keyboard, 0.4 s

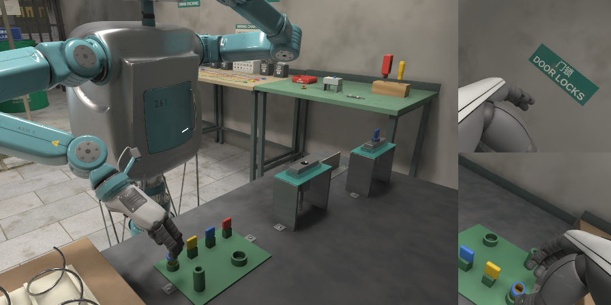R -125 401 520, 27 95 17, 71 -8 -70, 37, tips 15 21 125, 24 73 126, 7 73 125. L 102 -90 723, 0 7 -100, -100 8 1, 96, tips 15 12 123, 21 -106 124, 4 -106 125. Camera 1269, 0 37 93, 100 1 0

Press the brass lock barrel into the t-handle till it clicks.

R> d3 f15 w2 x4 thumb 0 2 0 index 0 -1 0 middle 0 -2 0
